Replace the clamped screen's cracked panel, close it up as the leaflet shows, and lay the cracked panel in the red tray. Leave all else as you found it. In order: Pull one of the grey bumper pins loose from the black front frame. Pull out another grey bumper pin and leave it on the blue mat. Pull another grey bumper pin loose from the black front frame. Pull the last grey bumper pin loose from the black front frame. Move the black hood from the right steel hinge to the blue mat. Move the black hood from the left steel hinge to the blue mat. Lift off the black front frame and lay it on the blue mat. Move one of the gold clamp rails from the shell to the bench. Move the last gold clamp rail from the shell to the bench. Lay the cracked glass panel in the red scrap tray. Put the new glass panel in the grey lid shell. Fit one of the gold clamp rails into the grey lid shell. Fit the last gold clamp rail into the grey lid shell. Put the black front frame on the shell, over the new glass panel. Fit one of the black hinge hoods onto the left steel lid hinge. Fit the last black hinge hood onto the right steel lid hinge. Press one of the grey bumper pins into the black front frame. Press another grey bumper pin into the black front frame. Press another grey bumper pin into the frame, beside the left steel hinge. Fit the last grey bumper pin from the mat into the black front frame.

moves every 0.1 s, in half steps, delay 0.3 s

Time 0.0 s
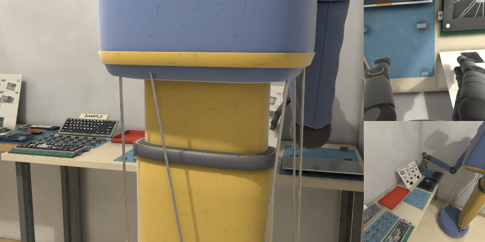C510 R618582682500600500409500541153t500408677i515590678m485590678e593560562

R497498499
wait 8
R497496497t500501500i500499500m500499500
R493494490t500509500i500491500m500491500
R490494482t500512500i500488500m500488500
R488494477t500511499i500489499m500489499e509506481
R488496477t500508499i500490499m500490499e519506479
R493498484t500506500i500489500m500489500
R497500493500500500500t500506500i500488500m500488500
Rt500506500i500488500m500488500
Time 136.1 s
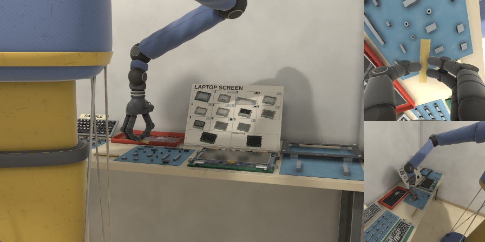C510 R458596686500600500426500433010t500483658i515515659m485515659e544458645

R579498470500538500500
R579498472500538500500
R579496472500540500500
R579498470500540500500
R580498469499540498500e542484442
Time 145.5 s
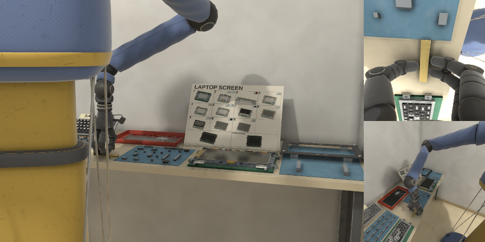C510 R424607674500600500469500405025t500476659i515522660m485522660e518469661

Rt500505500i500495500m500495500
Ri500495500m500495500
Rt500503500i500495500m500495500
Rt500503500i500495500m500495500
Rt500503500i500495500m500495500
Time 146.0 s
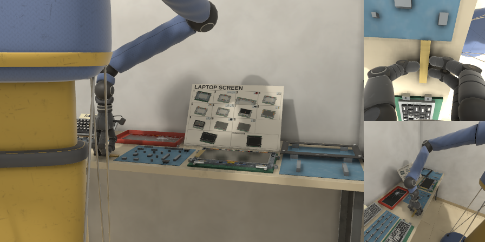C510 R424608674500600500469500405017t500479659i515519660m485519660e518470661

Rt500500499i500500499m500500499
Rt500501498i500499499m500499499
hold
R499490498t500503500i500498500m500498500
R501480497500502500500t500502500
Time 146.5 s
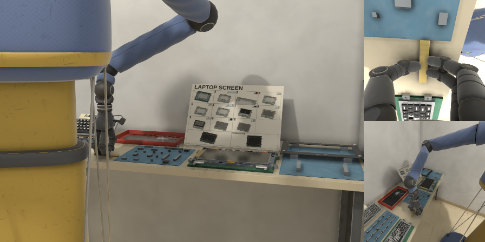C510 R424608673500600501469500405011t500481658i515515660m485515660e518470661

R515474495500506500500
R534470492500510500500t500503499i500497499m500497499
R557460486500516500500
R578454483500522500500e576464460
R590462482497528499500
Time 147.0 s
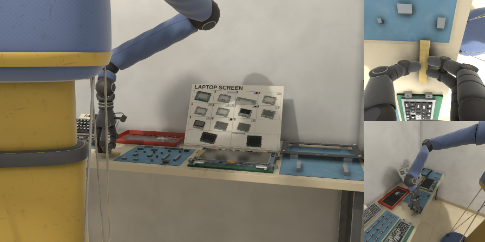C510 R426604673500600500466500406010t500482659i515515660m485515660e520468660

R592474482497530499500
R602486479499530498500
R609494479500530500500e589482424
R615498478500532500500e589476420
R612498477500532500500
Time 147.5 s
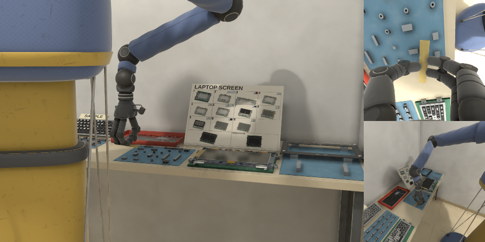C510 R448596669500600500446500416010t500482659i515514660m485514660e539461649

R614496476500532500500
R615496478500530500500
R615496478500530500500
R615498478499532498500e563472414
R615498478499532498500e555470417
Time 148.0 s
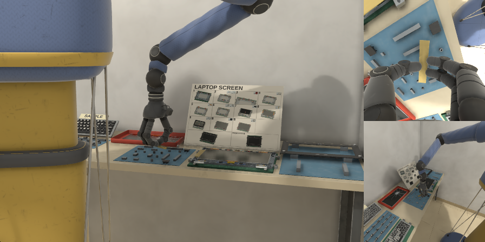C510 R478596664500600500424500435009t500483659i515514660m485514660e561455628

R615496478500532500500e551474412
R616498476500532500500e549474411
R615498478502530499500t500502499i500498499m500498499
R615496478502530499500
R617496477500532500500t500504501i500496501m500496501
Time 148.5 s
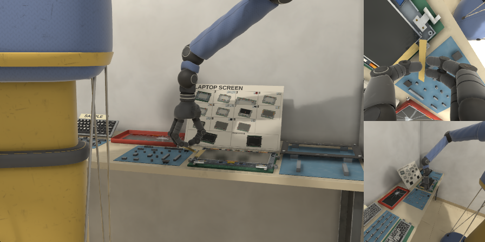C510 R509596658500600500409500459006t500484658i515512659m485512659e577449605

R615496478500532500500
R613496479499532498500t500504501i500496501m500496501
R596496480501526497500t500504500
R553496488502514499500t500501499i500499499m500499499
Rt500502499i500498499m500498499
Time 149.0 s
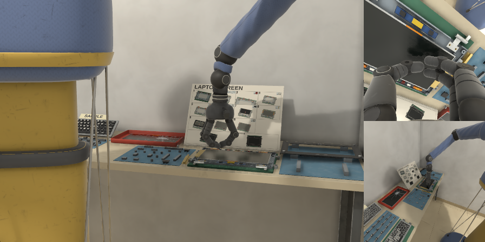C510 R539596653499600500401499486000t500488658i515509660m485509660e586443584

Ri500498499m500498499
R496496500500500500500
R488496498500502500500t500496500i500505500m500504500
R478496499500504500500t500487501i500512501m500512501
R455498502500508500500t500482503i500518501m500518501
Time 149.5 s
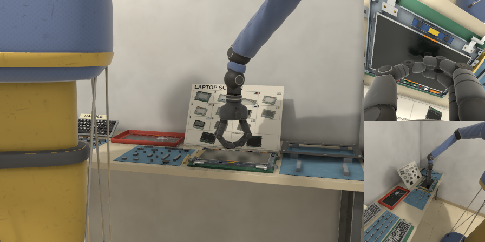C510 R549595651500600500400500495000t500491658i515506659m485506659e589440577

R434496505500510500500t500486502i500515501m500515501
R415496506500514500500t500493500i500509500
R404496509500516500500m500504500
R395498509500518500500t500500499
R395496509500518500500e472522567
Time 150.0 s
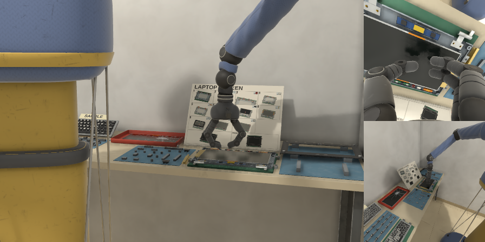C510 R539595652499600500400499501027t500474660i515523660m485523660e587442580

R403496507499516498500
R413498510500516500500
R434508505500512500500
R454512500500508500500
R476516500
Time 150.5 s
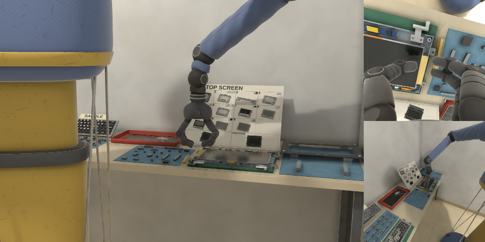C510 R513595655500600500401500517030t500473659i515525660m485525660e582447595

R489514500
hold
R498500496
hold
hold
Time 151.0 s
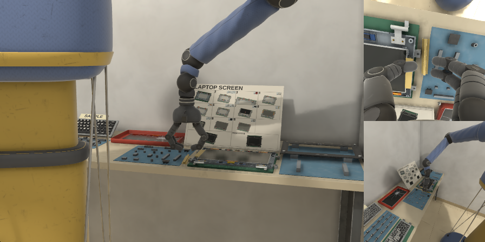C510 R505599656500600500402500522030t500473659i515525660m485525660e577452603

R497496499500496500500t500495500i500505500m500505500
R497496499500492500500t500489503i500513506m500513506
R497494499500484500500t500486511i500520518m500520518
R497492499500478500500t500478517i500521516m500521516
R497492499500470500500
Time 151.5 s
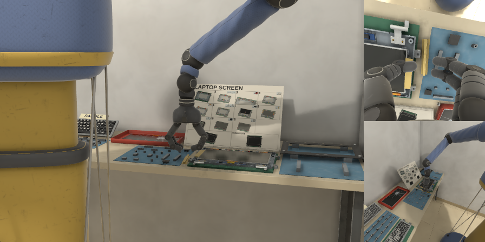C510 R505599656500600500402500520035t500471659i515528660m485528661e577452603

R497490497500466500500i500507502m500507502
R497490497500464500500
R496490500500462500500
R496492500500462500500t500499499e500492504
R496494500500464500500t500499500
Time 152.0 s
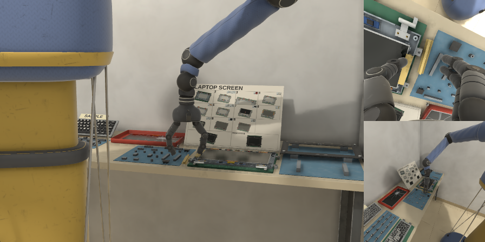C510 R505598656500600500400500499082t500447677i515551678m485551678e578452603

R497494497502464499500
R497494497502462499500
R497496497500462500500
R497496499499464498500
R497498499499464498500
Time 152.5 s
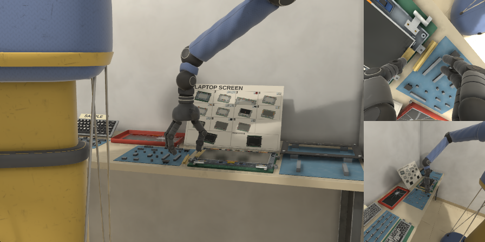C510 R504597656500600500407500462085t500445677i515553678m485553678e577451604

R496498500500464500500
R495498498500464500500
R497498497500464500500e500492504
R497498497500462500500
R497498499502462499500
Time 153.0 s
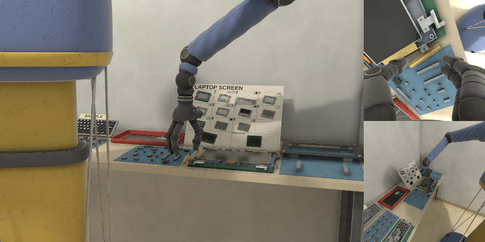C510 R504597656500600500425500434086t500445677i515553678m485553678e577451604

R497500497502464499500
R497500499500466500500
R497500499500470500500
R496500500500474500500
R497500497500480500500
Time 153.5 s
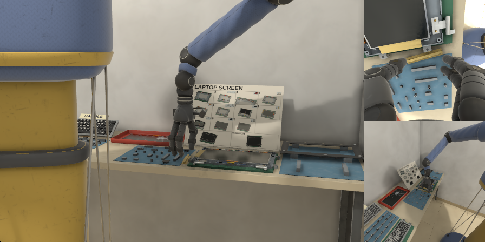C510 R503597656500600500448500414086t500445677i515553678m485553678e577450605

R497498499500488500500
hold
hold
hold
R496500495t500497500i500504500m500504500
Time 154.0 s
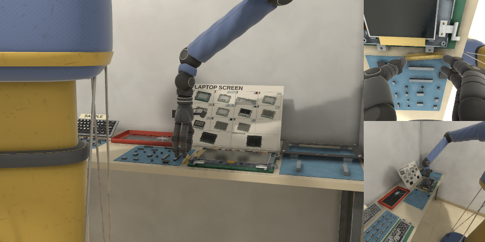C510 R503598656500600500468500405086t500445677i515553678m485553678e576450606

R495504493
R497508493m500503500
R498510496m500501500
R498510496
R497508497
R499506498
R499506498
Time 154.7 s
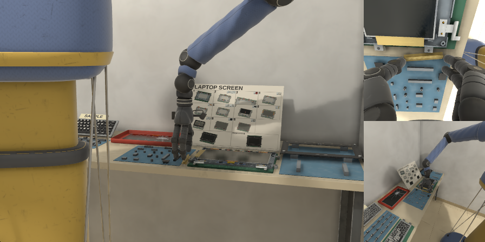C510 R503600656500600500468500405092t500443677i515556678m485556678e576451607

R499506498
R497504499
R499502498
hold
Rt500499500
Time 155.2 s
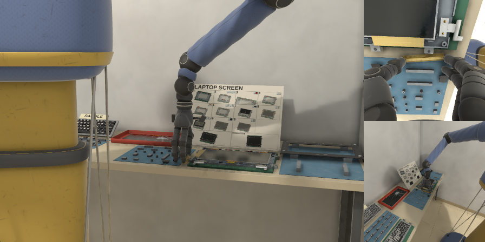C510 R503602656500600500468500405092t500442677i515557678m485556678e575452607

Rt500504500i500499500m500496500
Rt500505500m500495500
Rt500505500m500495500
Rt500505500m500495500
Rt500505500m500495500
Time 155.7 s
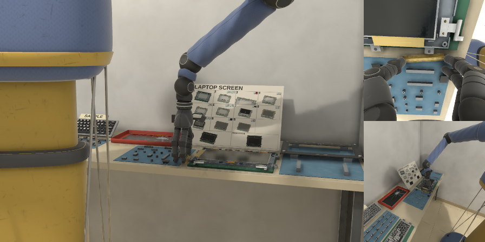C510 R503603656500600501468501405090t500443676i515557678m485555678e575452607

Rt500505500
Rt500505500
Rt500506500
hold
Ri500496501m500497500
Rt500504500i500495500m500496499
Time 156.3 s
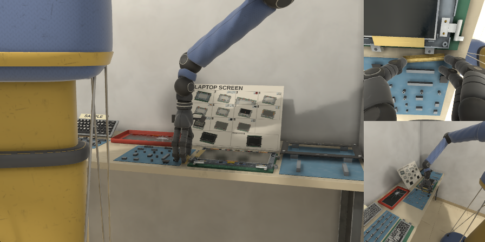C510 R503603656500600501468501405085t500446676i515557678m485548678e575452607

Rt500505500i500494500m500495499
hold
Rt500506500i500494500
Rt500507500i500494500m500498499
Rt500508500i500493500m500497499
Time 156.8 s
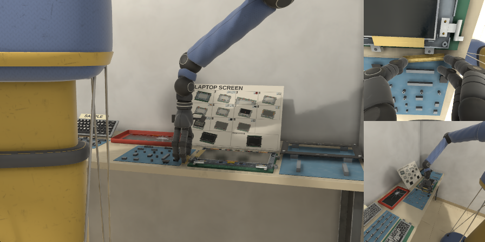C510 R503603656500600501468501405080t500448676i515556678m485545678e575452607

R497498497t500509499i500493500
R497496497t500510499i500492500m500497498
R497492497t500511499i500492500m500496497
R497486497t500511499i500491500m500496496
R498480496t500508500i500491500m500499498
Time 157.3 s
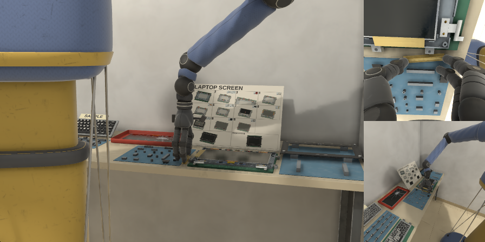C510 R503602656500600500468500405075t500450676i515553678m485540676e575452607

R498478496t500505500i500491500m500502499
R499474498t500504500i500491500
R497474499i500492500m500502500
R499480498e504486498
Rt500504500m500501500e501490502
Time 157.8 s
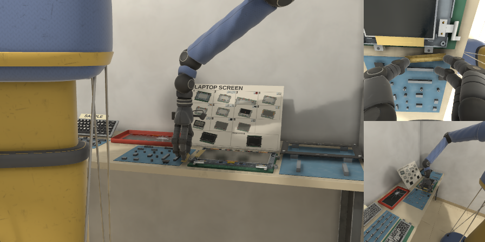C510 R503599655500600500468500405071t500452677i515555678m485537672e576451606

Rt500503500
Rm500501500
R497498497
R489494500502500504500t500504499i500492499
R482490504503500507500
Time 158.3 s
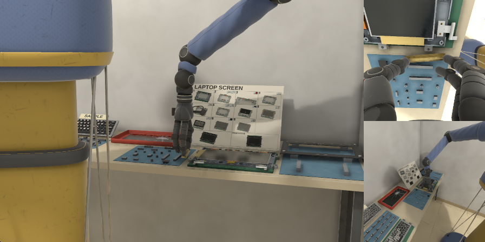C510 R503596656500600500468500405073t500451677i515554678m485539672e577449606

R468486507504500514500
R456484510504502518500
R452484514504502518500
R450488515505502515500
R447492519506502519500
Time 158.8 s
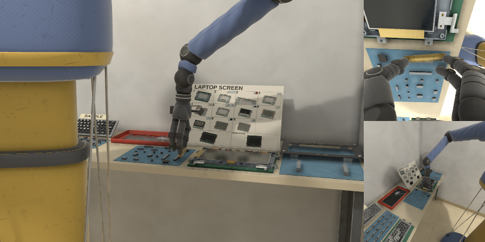C510 R498594657493600502468499405073t500451676i515553678m485539672e577448604

R442496521505502522500
R436496524506502524500
R430498524505502522500
R430498524505502522500e494510511
R431498526507504521500
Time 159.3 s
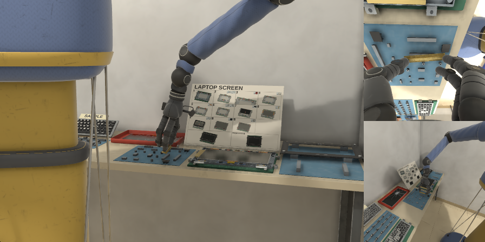C510 R484593663477597506466497406073t500451676i515553678m485539672e577450604

R431498526507504521500
R431500526505502522500
R431500526505502522500
R431500526507502521500
R432500523507504521500e485524515
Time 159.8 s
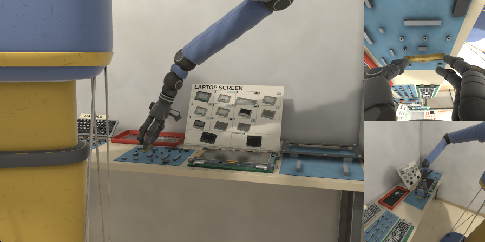C510 R465593670460591510465495407073t500451676i515553678m485539672e574454608

R432498525505504522500e484522518
R428500525505502522500
R430502524507502521500
R433500522508504523500
R441502519506504524500
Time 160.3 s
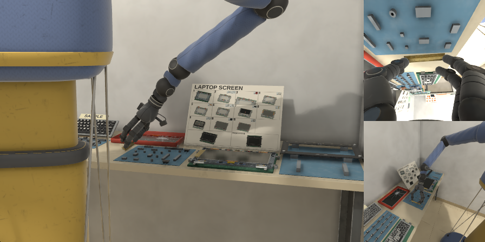C510 R447593677444582515464492407073t500451676i515553678m485539672e570460614

R449504518505502522500
R456506515505502517500
R460510513506504513500
R459512511505502511500e480528513
R458516509504502514500e478530514
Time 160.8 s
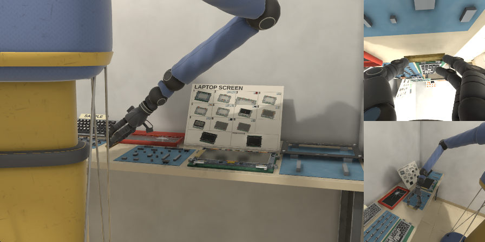C510 R431594683431569519464490407073t500451676i515553678m485539672e565469617

R462518512504502514500
R466516508503502512500
R476512506504502509500
R485506500
hold
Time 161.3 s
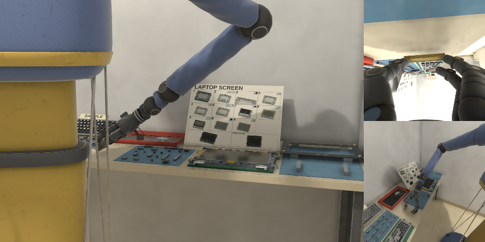C510 R422598686424561522464488408073t500451676i515553678m485539672e559477621

hold
hold
R496498500502500504500
R492500501502500505500
R489500500501500508500
R487498501501500508500
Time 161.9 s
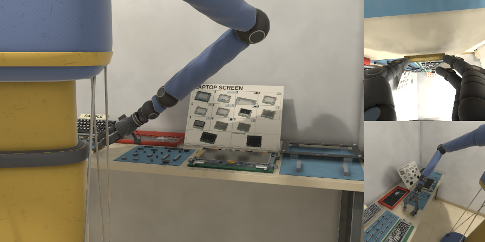C510 R419600688422558524463488408073t500451676i515553678m485539672e557481621

R491500500
R496502500
R499504498
R499506498
hold
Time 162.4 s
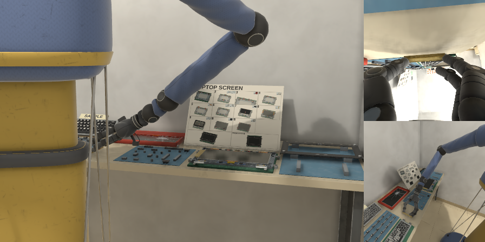C510 R417601688419553524464487407073t500451676i515553678m485539672e556483621

R497504499
R497504499
hold
R498500496
Rt500504500i500495500m500501500
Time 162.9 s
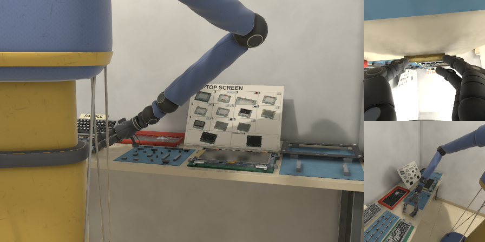C510 R417602688419553524464487408073t500451676i515553678m485539672e556484621

Rt500503500
Ri500496500m500502500
Rt500505500i500493500m500499500
R499500498t500506500m500499500
R499502498
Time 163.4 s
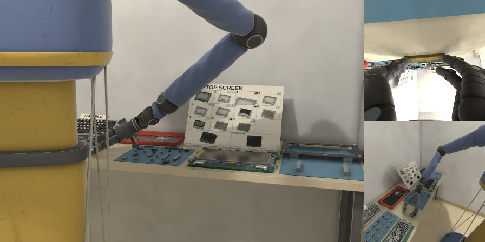C510 R417603688419553524464487408073t500451676i515553678m485539672e555485621

hold
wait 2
R498502496t500504500i500494500
R500502496
R503502497
R503500497i500493499
